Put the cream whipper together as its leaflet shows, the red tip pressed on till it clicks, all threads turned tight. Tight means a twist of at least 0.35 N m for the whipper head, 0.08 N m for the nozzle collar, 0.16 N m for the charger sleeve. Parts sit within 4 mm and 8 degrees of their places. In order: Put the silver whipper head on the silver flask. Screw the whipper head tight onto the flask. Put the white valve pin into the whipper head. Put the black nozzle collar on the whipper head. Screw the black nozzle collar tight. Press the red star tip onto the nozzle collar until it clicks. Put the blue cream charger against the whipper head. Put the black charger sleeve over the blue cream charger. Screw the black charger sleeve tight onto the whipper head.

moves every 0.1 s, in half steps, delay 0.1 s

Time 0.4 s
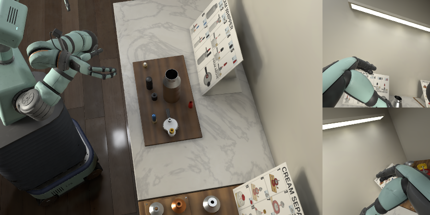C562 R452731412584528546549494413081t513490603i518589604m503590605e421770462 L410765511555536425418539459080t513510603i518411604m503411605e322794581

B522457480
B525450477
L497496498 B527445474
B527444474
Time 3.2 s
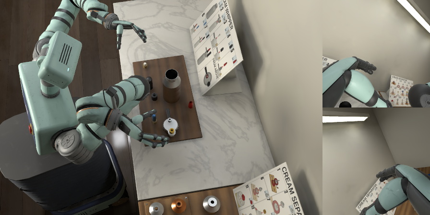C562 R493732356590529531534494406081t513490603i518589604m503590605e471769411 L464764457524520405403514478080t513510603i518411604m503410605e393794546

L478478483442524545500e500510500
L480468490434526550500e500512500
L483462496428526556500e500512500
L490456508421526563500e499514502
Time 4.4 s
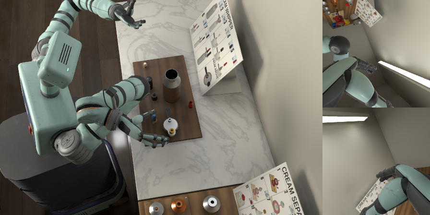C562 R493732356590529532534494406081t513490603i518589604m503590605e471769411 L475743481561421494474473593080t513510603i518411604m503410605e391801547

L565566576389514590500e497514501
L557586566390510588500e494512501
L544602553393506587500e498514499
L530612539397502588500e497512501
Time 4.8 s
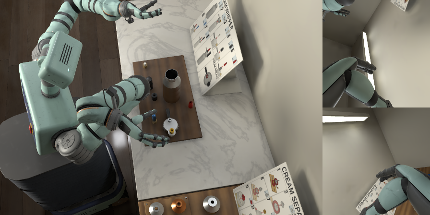C562 R493732356590529531534494406081t513490603i518589604m503590605e471769411 L490762499595489528479542588080t513510603i518411604m503410605e389804547

L518614524401500586500e497508501
L503608509406498582500e497506501
L488594497412496576500e501504498
L477576487419496573500e503502499
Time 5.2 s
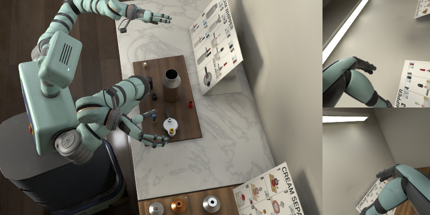C562 R493732356590529531534494406081t513490603i518589604m503590605e471769411 L493790503578562508442569543080t513510603i518411604m503410605e388806547

L472558481426496569500e506500499
L469540478434496564500e508498498
L467522474440496559500e508496498
L467508474447496551500e508496498
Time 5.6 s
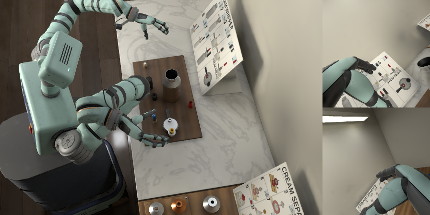C562 R493732356590529531534494406081t513490603i518589604m503590605e471769411 L486803498540585467411545507080t513510603i518411604m503410605e388806547

L469500475454498544500e508496498
L472494477463500538500e508498498
L476490482469500532500e509498497
L479488484474502526500e509498497
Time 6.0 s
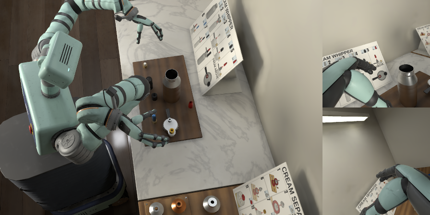C562 R493732356590529531534494406081t513490603i518589604m503590605e471769411 L479803492514579440401515496080t513510603i518411604m503410605e389805547

L483490486480502520500e508500498
L488492490488500514500e508500498
L494492494495500508500
hold
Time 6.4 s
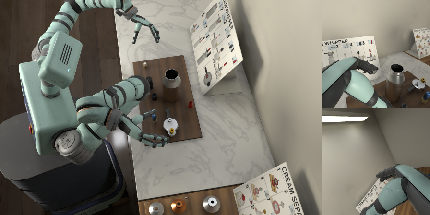C562 R493732356590529531534494406081t513490603i518589604m503590605e471770411 L475801490504571430400500495080t513510603i518411604m503410605e390805547

hold
hold
hold
hold
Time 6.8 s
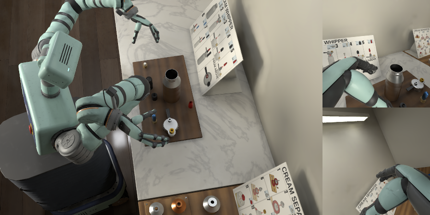C562 R493732356590529531534494406081t513490603i518589604m503590605e471769411 L475801490503571429400500495080t513510603i518411604m503410605e390804547

L496496495
L496494495
hold
hold
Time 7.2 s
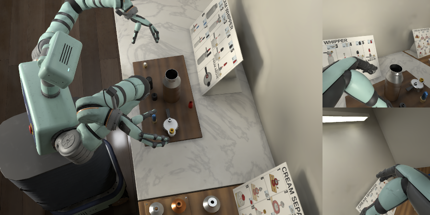C562 R493732356590529531534494406081t513490603i518589604m503590605e471769411 L475801489503571430400500495080t513510603i518411604m503410605e390804547

hold
R498494496498500499500
R495482497490500493500
R491464499477502485500e520516484
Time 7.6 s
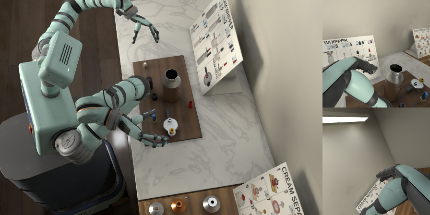C562 R493731356591528531534493406081t513490603i518589604m503590605e471769411 L475801490503571430400500495080t513510603i518411604m503410605e390804547

R488442504459502475500e534522467
R483422515441502469500e540524457
R476410537423504464500e545530446
R474412569403504463500e548536434
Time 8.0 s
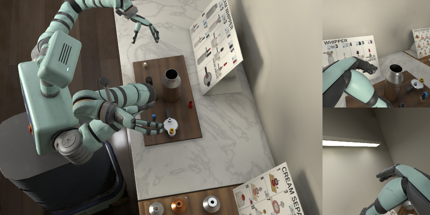C562 R490717359596520520527454415081t513490603i518589604m503590605e477771405 L475801489503571430400500495080t513510603i518411604m503410605e390804547

R478424607384504465500e551542419
R492456648368504471500e547546406
R514506679355500481500e542550396
R542568695350490495500e534550386
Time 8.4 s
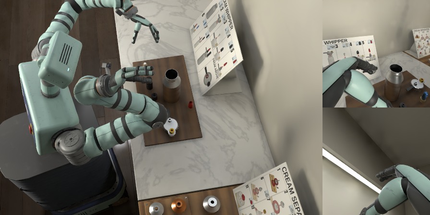C562 R487704385600507503507401486081t513490603i518589604m503590605e486778388 L475801490503571430400500495080t513510603i518411604m503410605e390804547

R568628688368474516500e522544383
R581676658398458546500e510534382
R576706610435452577500e499526385
R560718561465462601500e490518391
